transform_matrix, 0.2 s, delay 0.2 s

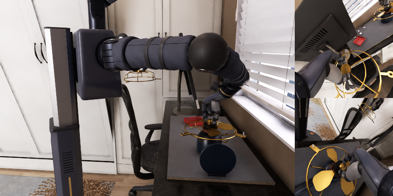R 465 -289 157, 0 0 -100, -12 99 0, 10, tips 16 29 124, 15 65 125, 6 45 62, -10 43 56, -22 42 50. L 405 322 326, 0 0 -100, -87 49 1, 33, tips 15 -24 124, 23 -71 126, 7 -72 125, -10 -43 56, -22 -42 51. Base. Camera -117 -932 454, 41 89 -23, 91 -42 -2
right matrix: -0.993 -0.116 0.003 0.465 -0.116 0.993 0.002 -0.289 -0.003 0.001 -1.000 0.157; gripper: 0.010; thumb: 0.016 0.029 0.124; index: 0.015 0.065 0.125; middle: 0.006 0.045 0.062; ring: -0.010 0.043 0.056; little: -0.022 0.042 0.050
left matrix: -0.493 -0.870 -0.004 0.405 -0.870 0.493 0.004 0.322 -0.002 0.005 -1.000 0.326; gripper: 0.033; thumb: 0.015 -0.024 0.124; index: 0.023 -0.071 0.126; middle: 0.007 -0.072 0.125; ring: -0.010 -0.043 0.056; little: -0.022 -0.042 0.051
base: 0.000 0.000 0.000

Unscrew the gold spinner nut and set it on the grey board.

right matrix: -0.585 -0.811 -0.002 0.464 -0.811 0.585 0.005 -0.288 -0.003 0.005 -1.000 0.157; gripper: 0.000; thumb: 0.018 0.052 0.116; index: 0.019 0.042 0.116; middle: 0.006 0.045 0.063; little: -0.021 0.041 0.051
left matrix: -0.492 -0.870 -0.004 0.404 -0.870 0.492 0.004 0.322 -0.001 0.005 -1.000 0.326; gripper: 0.018; thumb: 0.017 -0.044 0.119; index: 0.024 -0.062 0.124; middle: 0.005 -0.063 0.122; little: -0.021 -0.042 0.051
